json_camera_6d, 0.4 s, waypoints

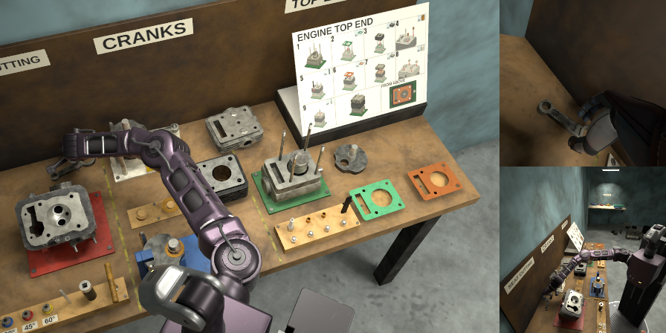R -493 -13 1402, -4 55 83, -56 -70 44, 34, tips 13 16 104, 20 63 105, 5 63 106, -8 34 55, -18 33 50. Base. Camera 1210, 4 -56 -83
{"arm": {"position": [-0.493, -0.013, 1.402], "rotation": [-0.829, 0.445, -0.338, -0.557, -0.704, 0.440], "gripper": 0.034, "thumb": [0.013, 0.016, 0.104], "index": [0.020, 0.063, 0.105], "middle": [0.005, 0.063, 0.106], "ring": [-0.008, 0.034, 0.055], "little": [-0.018, 0.033, 0.050]}, "base": [0.000, 0.000, 0.000]}

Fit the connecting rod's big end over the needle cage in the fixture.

{"arm": {"position": [-0.494, -0.002, 1.418], "rotation": [-0.824, 0.447, -0.348, -0.565, -0.696, 0.443], "gripper": 0.034, "thumb": [0.013, 0.016, 0.104], "index": [0.020, 0.063, 0.105], "middle": [0.005, 0.063, 0.106], "ring": [-0.008, 0.034, 0.055], "little": [-0.018, 0.033, 0.050]}, "base": [0.000, 0.000, 0.000]}
